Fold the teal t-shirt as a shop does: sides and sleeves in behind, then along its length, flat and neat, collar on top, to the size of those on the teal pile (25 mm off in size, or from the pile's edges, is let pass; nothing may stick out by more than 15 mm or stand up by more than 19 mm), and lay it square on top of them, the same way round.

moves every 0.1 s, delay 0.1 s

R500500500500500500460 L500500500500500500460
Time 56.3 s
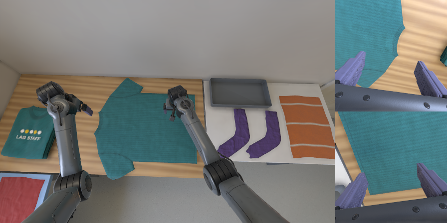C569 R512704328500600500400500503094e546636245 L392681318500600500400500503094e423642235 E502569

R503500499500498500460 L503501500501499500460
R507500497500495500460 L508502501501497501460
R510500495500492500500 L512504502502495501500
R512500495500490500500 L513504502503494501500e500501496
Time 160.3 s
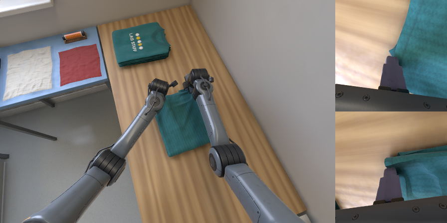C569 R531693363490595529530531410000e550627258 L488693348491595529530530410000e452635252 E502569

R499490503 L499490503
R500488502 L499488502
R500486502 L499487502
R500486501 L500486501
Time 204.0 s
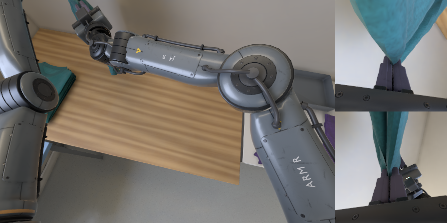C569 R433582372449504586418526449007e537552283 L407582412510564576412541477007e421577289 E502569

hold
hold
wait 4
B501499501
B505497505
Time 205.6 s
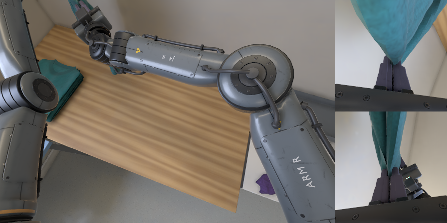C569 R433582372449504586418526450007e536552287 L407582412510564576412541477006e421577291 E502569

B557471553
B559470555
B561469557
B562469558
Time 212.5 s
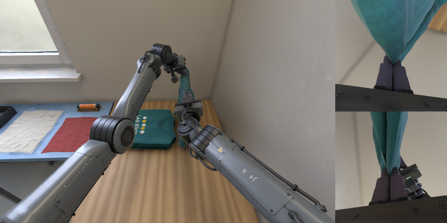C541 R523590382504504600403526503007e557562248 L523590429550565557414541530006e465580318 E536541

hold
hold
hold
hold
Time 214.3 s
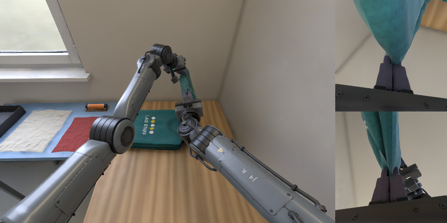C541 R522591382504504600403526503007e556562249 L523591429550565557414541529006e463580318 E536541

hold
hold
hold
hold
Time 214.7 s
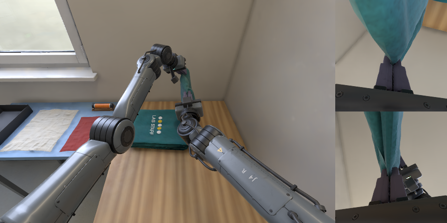C541 R523591382505504600403526504007e557562248 L523591429551565557414541530006e464580318 E536541

hold
hold
hold
hold
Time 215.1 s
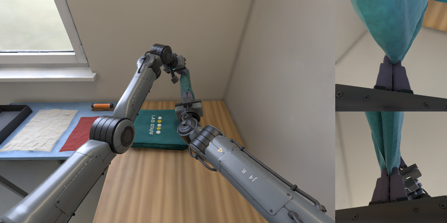C541 R523591382504504600403526503007e557562248 L523591429550565557414541530006e464580318 E536541

hold
hold
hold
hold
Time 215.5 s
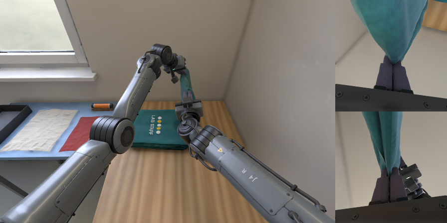C541 R523591382504504600403526503007e557562248 L523591429550565557414541530006e464580318 E536541

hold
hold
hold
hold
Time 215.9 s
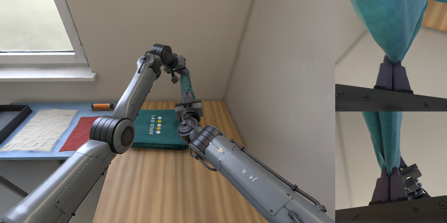C541 R523591382504504600403526503007e557562248 L523591429550565557414541530006e464580318 E536541

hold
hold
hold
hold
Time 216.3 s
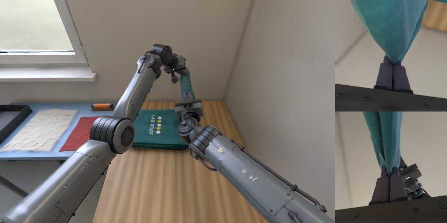C541 R523591382504504600403526503007e557562248 L523591429550565557414541530006e464580318 E536541

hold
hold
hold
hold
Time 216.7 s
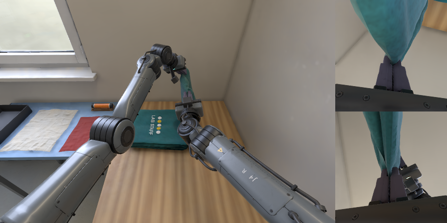C541 R523591382504504600403526503007e557562248 L523591429550565557414541530006e464580318 E536541

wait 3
R498503500500500498500 L498503500500500499500
R495506500500500496500e498506501 L496506500500500497500
R493509500500500495500e496508502 L494509500500500496500
R492510500500500494500e495510503 L493510501500500495500
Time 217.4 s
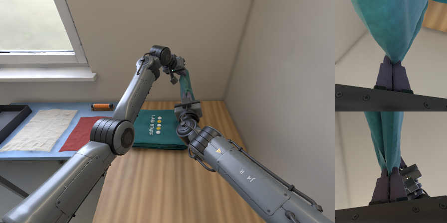C541 R522592382505504600404529503007e557563249 L522592429552564557415543530006e464583317 E536541

R491511501500500493500e495511501 L493511501500500494500
R491511501500500492500e494510501 L492511501500501494500
R492511500500500493500e495511502 L493511500500501494500
R492510500500500493500e495509501 L493510501500500495500
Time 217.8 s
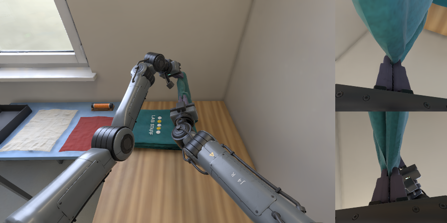C541 R518596382505503600408538504007e554568250 L519597429557559556419550530006e463590317 E536541

R493510500499500494500e494508502 L495509501500500496500
R495507500499500495500e495505502 L495507500500500496500
R498503501e498502500 L497504500
R499501500e500502500
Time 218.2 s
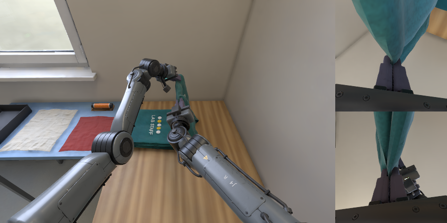C541 R515601382506504600412547503007e552571250 L516601429562555556423555530006e462595316 E536541

Re501502500
R500500500
hold
hold
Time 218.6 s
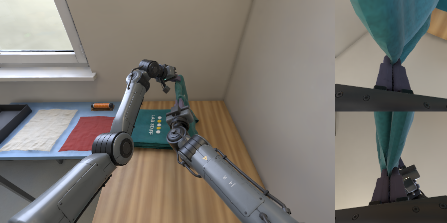C541 R515600382506504600412547503007e552571250 L516601429562555556423555531006e462595316 E536541

L500499501
hold
L501499500
hold
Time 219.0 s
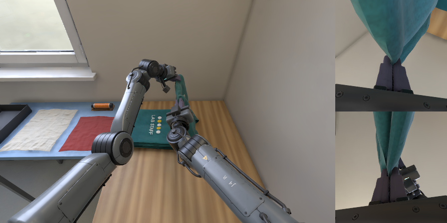C541 R515600382506504600412547503007e552572250 L516600430562555556423555531006e462594316 E536541

hold
hold
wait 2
B497506502
B489515505
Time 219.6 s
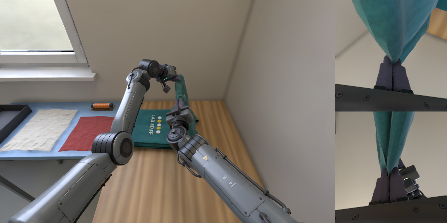C541 R515600382506504600412547503007e551572250 L517600429562555556423556530006e461594316 E536541

B483523507
B484522506
B491513503
hold
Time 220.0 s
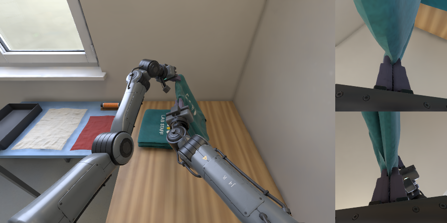C541 R514601382506504600411546503007e553571250 L516600430561555556422555531006e463594316 E536541

L507499500
hold
hold
hold
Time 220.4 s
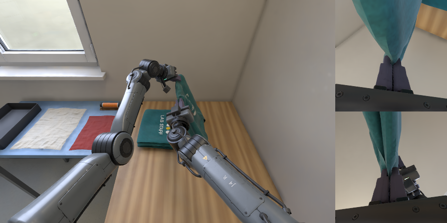C541 R515600382506504600412547503007e552572250 L517600429562555556423556531006e462594316 E536541

hold
hold
hold
hold
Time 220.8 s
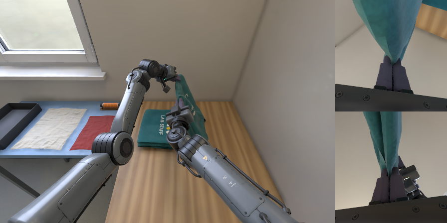C541 R515600382506504600412547503007e552572250 L517600429562555556423555531006e462594316 E536541

hold
hold
R500503500e500503500 L500503500e500503500
R500510500e500511500 L500510500e500511500
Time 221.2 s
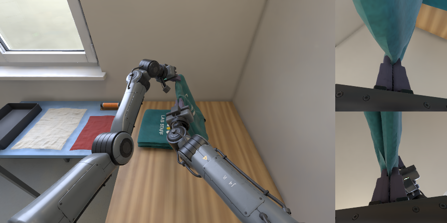C541 R515600382506504600412547503007e552571250 L517600429562555556423555531006e462594316 E536541

R500519500e500519500 L500519500e500519500
R500524499e500522500 L500524500e500522500
R500523500e499522500 L500523500e500522500
R500520500e500521500 L500520500e500521500
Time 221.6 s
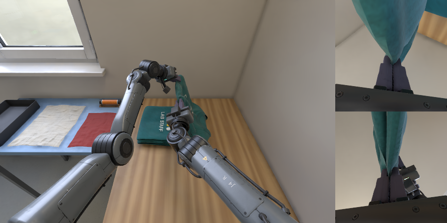C541 R515602382506504600412547503007e551572250 L517602429562555556423555531006e462595316 E536541

R500514500e501516500 L500514500e500516500
Le500508500
hold
hold
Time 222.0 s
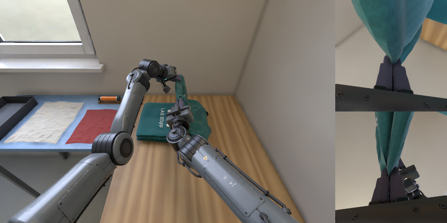C541 R515600382506504600412547503007e552572250 L517600429562555556423555531006e462594316 E536541

hold
hold
hold
hold
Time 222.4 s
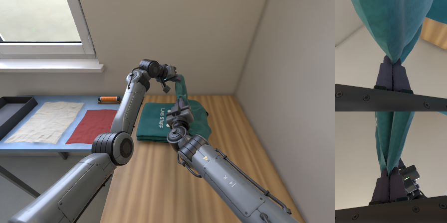C541 R515600382506504600412547503007e552572250 L517600429562555556423555531006e462595316 E536541

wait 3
B497505502
B489515505
B483524507
B483525507
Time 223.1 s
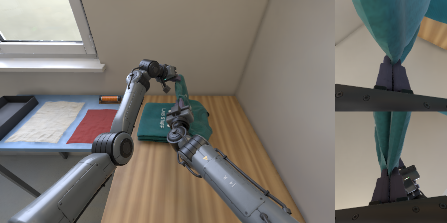C541 R516600382506504600412547503007e549572251 L517600429562555556423556531006e459595316 E536541

B489516505
hold
hold
hold
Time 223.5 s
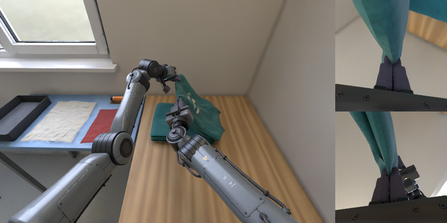C541 R515600382506504600412547504007e552572250 L517600429562555556423555531006e462595316 E536541

hold
hold
hold
hold
